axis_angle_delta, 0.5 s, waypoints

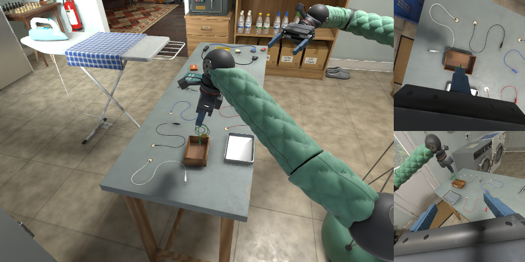R 651 -257 1082, 68 62 -38, 65 -76 -6, 110. L 952 77 963, 29 -1 -96, -4 -100 -1, 0. Camera 880 693 1447, 10 -76 -65, -99 -10 -4

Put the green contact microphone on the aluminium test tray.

right position: 0.0 0.0 0.0; rotation: -0.84 -0.52 -0.12 0.1
left position: -12.1 -6.5 1.2; rotation: -0.06 -0.24 -0.97 10.8
